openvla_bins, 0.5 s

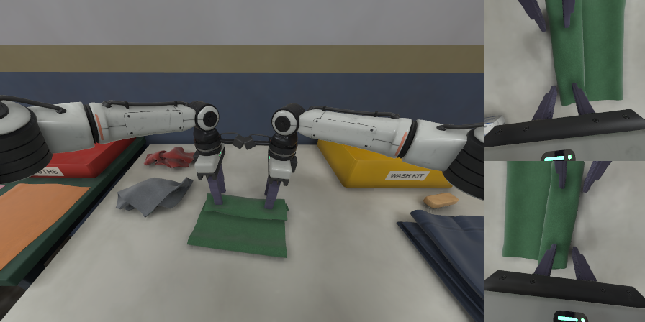R 83 115 553, -8 80 59, 11 -58 81, 40. L -68 106 567, 9 82 57, -10 58 -81, 40. Base. Head 0 36. Camera 448, 0 -81 -58

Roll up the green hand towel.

128 135 131 128 127 129 64 128 136 131 128 128 128 58 128 128 128 128 128
